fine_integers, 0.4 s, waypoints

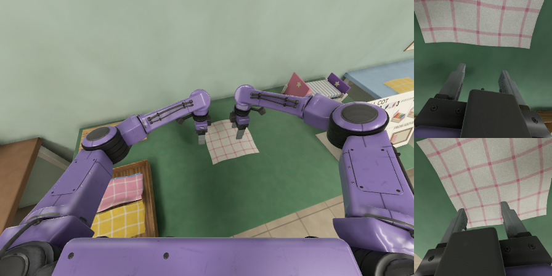R 582 -148 86, -8 1 -100, 98 16 -7, 65. L 552 31 86, -8 2 -100, -98 -16 8, 65. Base. Head 0 55. Camera 123 0 683, 57 0 -82, 0 -100 0
58155,-14776,8610,-19875,-23459,646,6527,55204,3082,8620,23604,-20082,-1192,6522,0,0,0,2,9599

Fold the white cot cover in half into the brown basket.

61222,-20701,8151,-19273,-24753,-122,6527,56626,-2812,8132,24792,-19367,-234,6522,3,0,1,6,9598
